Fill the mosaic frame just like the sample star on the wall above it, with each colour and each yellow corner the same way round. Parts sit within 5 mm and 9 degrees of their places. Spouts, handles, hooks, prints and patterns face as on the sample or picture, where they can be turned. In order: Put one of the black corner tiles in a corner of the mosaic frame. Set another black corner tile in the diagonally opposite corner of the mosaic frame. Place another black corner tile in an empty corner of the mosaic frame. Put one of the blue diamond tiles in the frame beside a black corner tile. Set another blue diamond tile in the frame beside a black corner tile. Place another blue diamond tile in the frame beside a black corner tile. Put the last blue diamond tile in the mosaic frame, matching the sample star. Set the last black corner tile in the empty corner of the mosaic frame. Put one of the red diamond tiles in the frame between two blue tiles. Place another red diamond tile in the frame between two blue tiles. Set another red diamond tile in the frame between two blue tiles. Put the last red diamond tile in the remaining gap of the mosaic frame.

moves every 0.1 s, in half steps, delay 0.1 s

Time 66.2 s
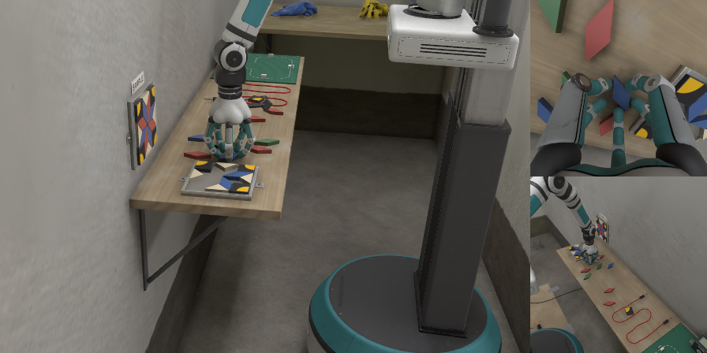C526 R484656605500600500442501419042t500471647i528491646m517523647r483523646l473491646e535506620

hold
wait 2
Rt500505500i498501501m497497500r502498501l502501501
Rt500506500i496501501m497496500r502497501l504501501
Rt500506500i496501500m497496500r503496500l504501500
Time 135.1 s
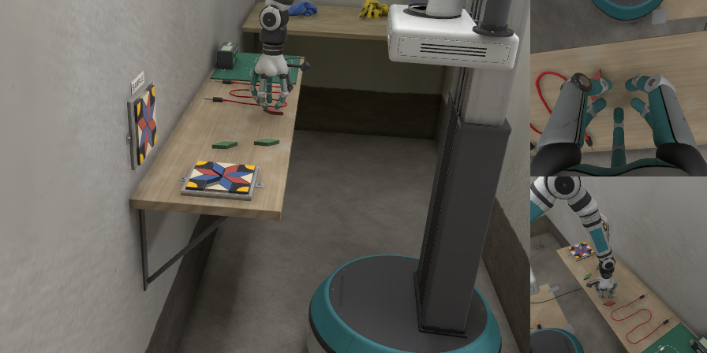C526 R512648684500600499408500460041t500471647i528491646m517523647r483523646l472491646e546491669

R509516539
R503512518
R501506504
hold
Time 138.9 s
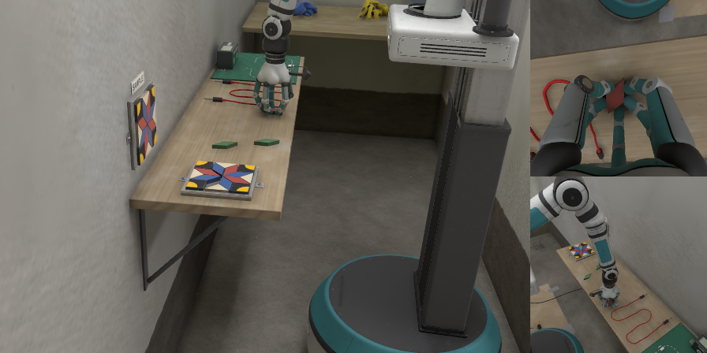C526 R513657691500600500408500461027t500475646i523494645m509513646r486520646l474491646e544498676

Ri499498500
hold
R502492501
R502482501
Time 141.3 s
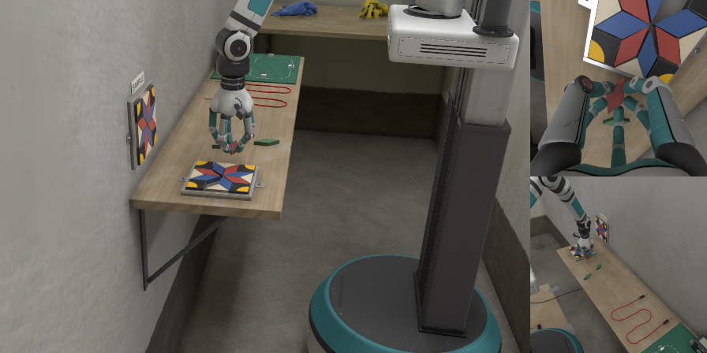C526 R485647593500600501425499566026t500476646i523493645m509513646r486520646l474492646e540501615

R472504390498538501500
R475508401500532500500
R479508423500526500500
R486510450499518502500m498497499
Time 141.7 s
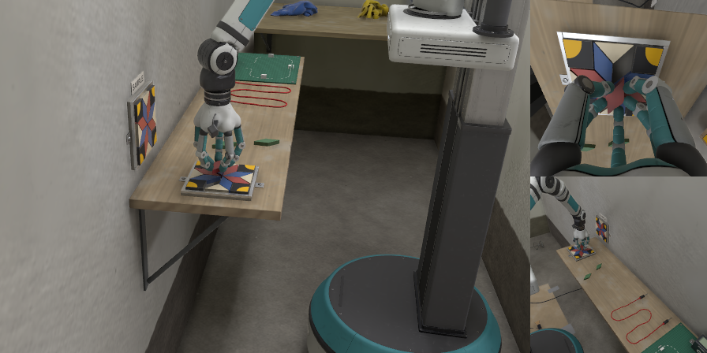C526 R478648568500600501446499584026t500476646i523493645m509513646r486520646l474492646e540512603

R493508475t500504498i498498500m498498499r499497499l505503497
R500504494498502501500t500503498i499498500
Rl505503498
hold
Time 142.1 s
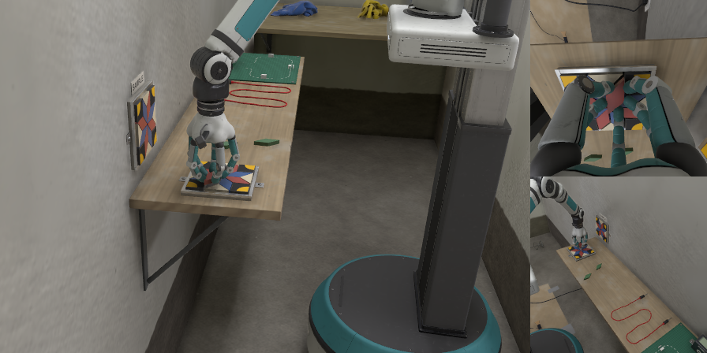C526 R475650561500600501453499588027t500476646i523493646m510513646r486520646l474492646e539518600

R502498501
hold
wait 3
R501496504
hold
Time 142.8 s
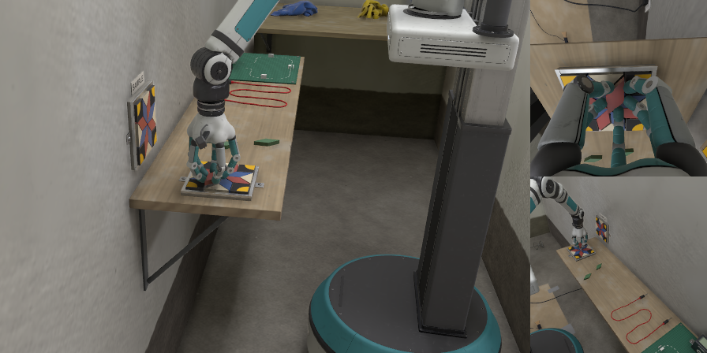C526 R476651561500600500453500588027t500476646i523493646m510513646r486520646l474492646e539518600

hold
hold
R502500499501502502500
hold
R502502499
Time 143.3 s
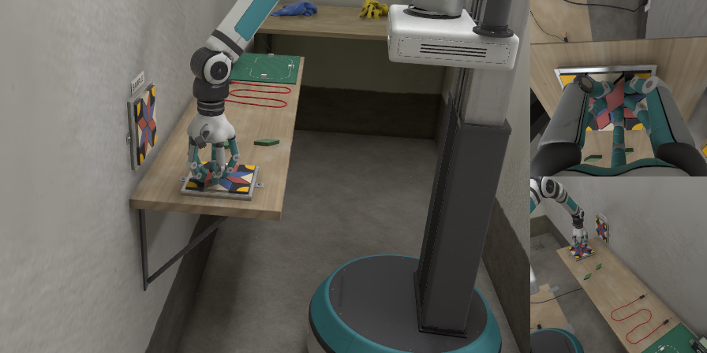C526 R475651561499600500454499589027t500476646i523493646m510513646r486520646l474492646e539518600

R502504499
R502504501
hold
hold
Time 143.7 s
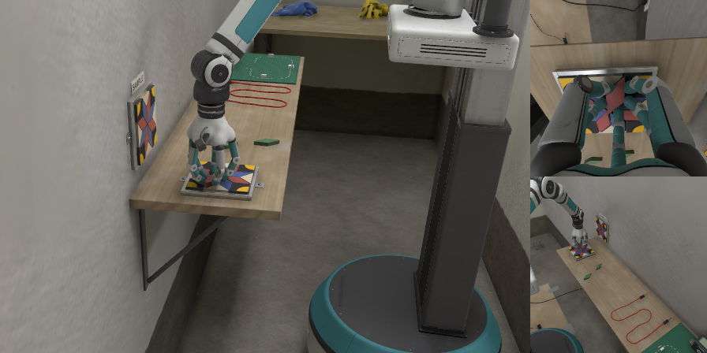C526 R475652561499600501454499589027t500476646i523493646m510513646r486520646l474492646e539519599

R502498501
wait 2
Rt500498500i501500500m501501500r499501500l499500500
hold
Rt500498500m501501500l499500500
Rt500498500i501499500m501501500r499501500l499500500
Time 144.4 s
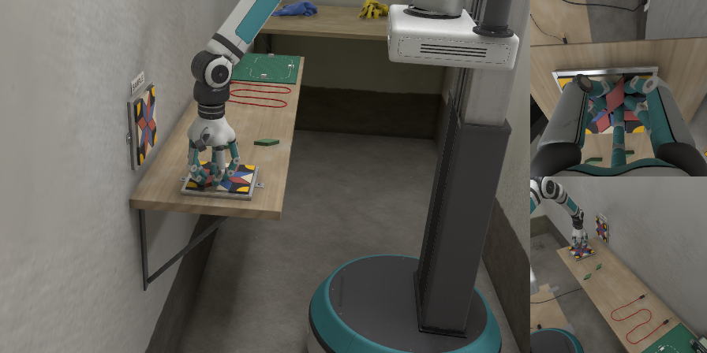C526 R475652561499600500454499589029t500474646i524493646m510513647r485521646l473491646e539519599

Rm501501500
Rt500498500i501499500m501501500
Rt500498500i501499500m501501500r499501500l499499500
Rt500498500i501499500m500501500
Rt500498500i501500500m500502500r499501500l499499500
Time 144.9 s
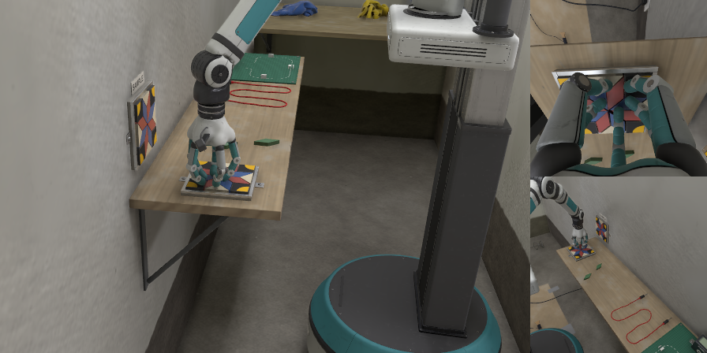C526 R475652561499600500454499589034t500471646i525492646m511515646r484522646l472491646e539519599

Rt500498500i501500500r499501500l499500500
Rt500497500i501500500m501501500l498500500
Rt500497500i501500500m501501500r499501500
Rt500500501i504499501m507509500r498503501
R503490503t500497501i507498501m509512500r496506501l496499500
R504482507t500494500i510497500m510513500r494508500l493498500
R507470519t500491500i511496500m509512500r493509500l490497500
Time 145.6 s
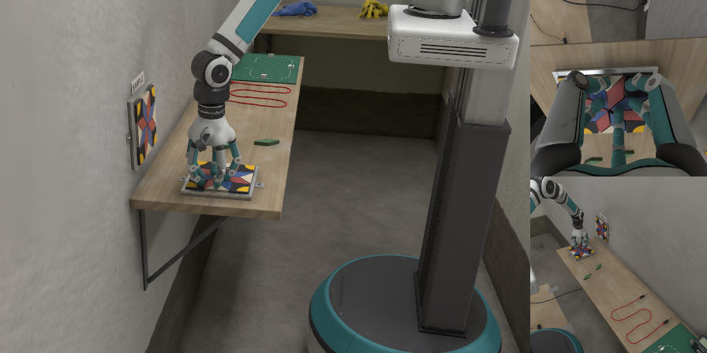C526 R476652561499600501454499589045t500467647i529491646m516522646r482525646l469490646e539518600

R513460532t500489500i511496500m508511500r493509500l489496500
R519448547
R525444561
R528446571t500499500i502499500r499502500
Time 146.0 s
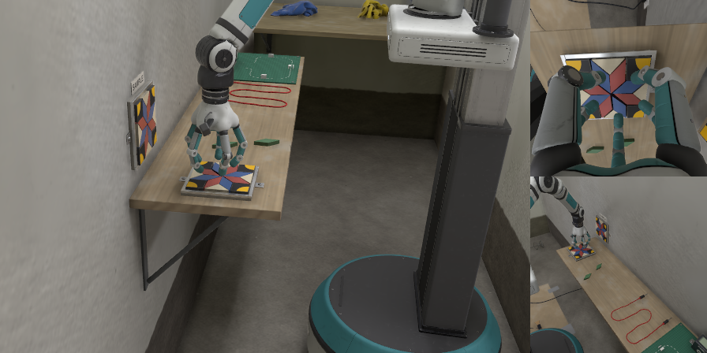C526 R478644567499600500454499589072t500455647i541486646m526536646r474535646l458486646e541508603

R531450576
R533454582
R535456588
R538460593499500498500
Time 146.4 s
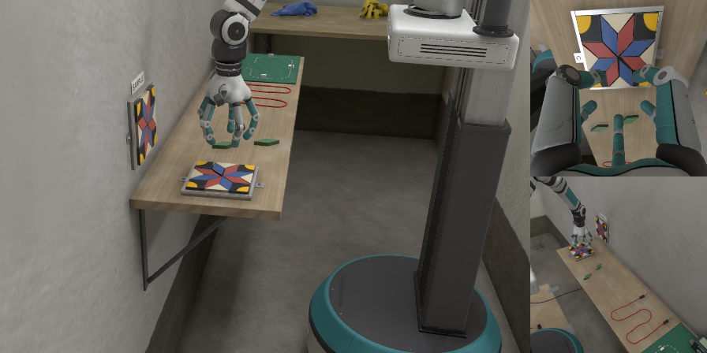C526 R484633583499600500454499589075t500454647i543486647m527537646r473537646l456486646e546494613

R539466595
R535474590
R533482580
R524488558
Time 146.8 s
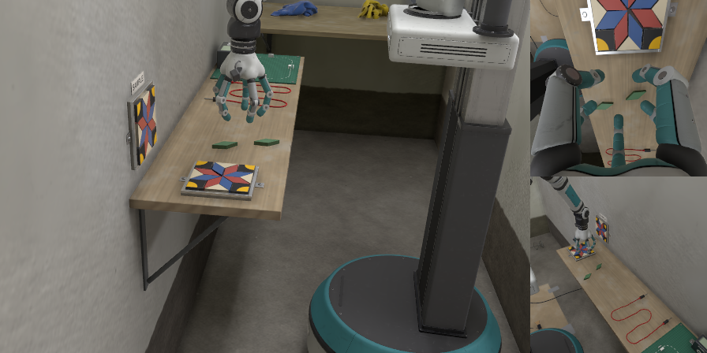C526 R492626603499600499454500589076t500454647i543486647m527537646r473537646l456486646e552483624

R516494535
R509498516
hold
hold
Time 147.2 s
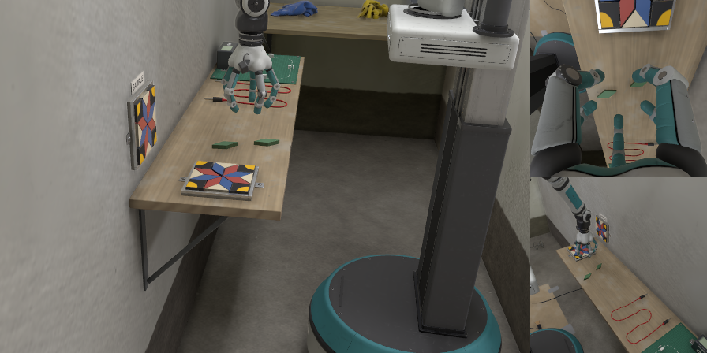C526 R496625612499600500454500589076t500454647i543486647m527537646r473537646l456486646e554479628

R502498501
hold
hold
hold
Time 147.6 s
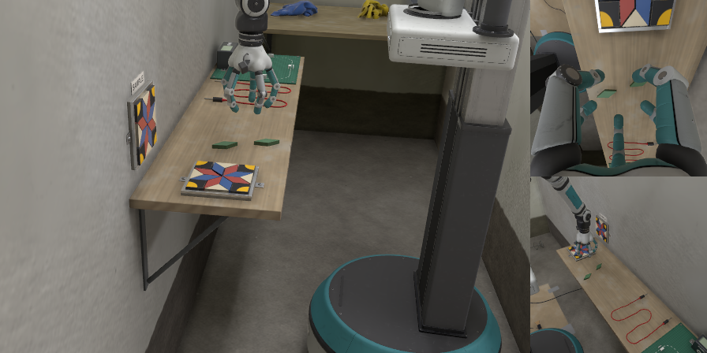C526 R496625612500600500454500589076t500454647i543486647m527537646r473537646l456486646e554479628

hold
hold
hold
hold
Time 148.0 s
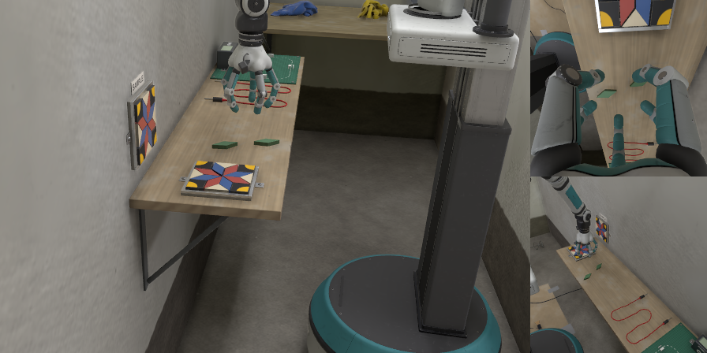C526 R496625612500600500454500589076t500454647i543486647m527537646r473537646l456486646e554479628

done
